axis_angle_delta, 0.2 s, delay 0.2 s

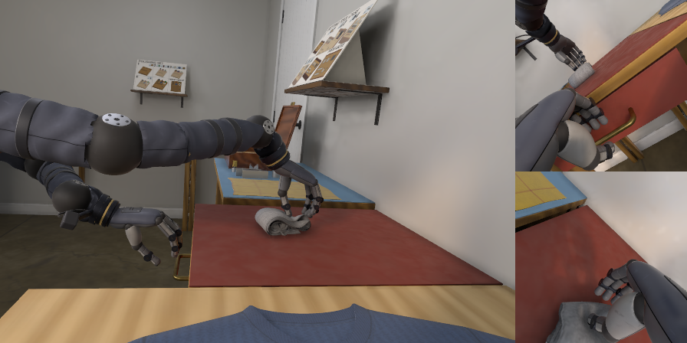R 781 -394 842, 7 -3 -100, 92 -39 8, 28, tips 15 26 124, 21 69 125, 4 69 125, -12 68 121, -28 67 109. L 493 -286 750, 43 -25 -87, -74 44 -50, 26, tips 15 -26 124, 21 -67 125, 4 -68 125, -12 -68 122, -27 -70 109. Base. Camera 187 -923 1067, 64 75 -17, 76 -64 8

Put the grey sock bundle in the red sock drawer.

right position: -2.4 1.1 4.3; rotation: 0.24 0.67 0.71 5.3; gripper: 2.9; thumb: 0.0 -0.1 0.0; index: 0.0 0.0 0.0; middle: 0.0 0.0 0.0; ring: 0.0 0.1 0.0; little: 0.0 0.4 0.0
left position: 0.0 0.0 0.0; thumb: 0.0 0.0 0.0; index: 0.0 0.0 0.0; middle: 0.0 0.0 0.0; ring: 0.0 -0.1 0.0; little: 0.0 0.0 0.0
base: 0.0 0.0 0.0
